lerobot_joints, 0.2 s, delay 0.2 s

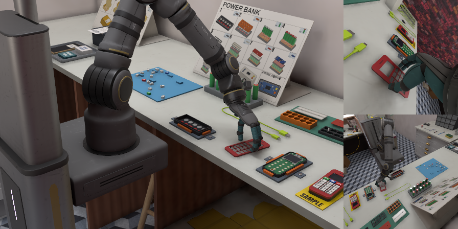R joints -24 28 -42 123 -33 38 113, 378 -193 19, 0 -2 -100, -18 -98 2, 51, tips 13 7 104, 18 72 105, 3 71 105. Torso joints 506. Base. Camera -480 -923 640, 56 70 -44, 78 -63 0
{"j1.pos": -24.5, "j2.pos": 28.2, "j3.pos": -42.3, "j4.pos": 122.9, "j5.pos": -32.9, "j6.pos": 37.5, "j7.pos": 113.0, "grip.pos": 64, "thumb_x.pos": 13.1, "thumb_y.pos": 7.4, "thumb_z.pos": 104.3, "index_x.pos": 17.8, "index_y.pos": 71.5, "index_z.pos": 105.2, "middle_x.pos": 3.4, "middle_y.pos": 71.4, "middle_z.pos": 105.4, "t1.pos": 506.2, "forward.pos": 0.0, "left.pos": 0.0, "turn_left.pos": 0.0}

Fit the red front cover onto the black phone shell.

{"j1.pos": -24.3, "j2.pos": 28.8, "j3.pos": -42.2, "j4.pos": 123.0, "j5.pos": -32.8, "j6.pos": 36.9, "j7.pos": 113.3, "grip.pos": 62, "thumb_x.pos": 13.1, "thumb_y.pos": 9.0, "thumb_z.pos": 104.3, "index_x.pos": 17.8, "index_y.pos": 69.9, "index_z.pos": 105.2, "middle_x.pos": 3.4, "middle_y.pos": 69.8, "middle_z.pos": 105.4, "t1.pos": 506.2, "forward.pos": 0.0, "left.pos": -0.1, "turn_left.pos": 0.0}
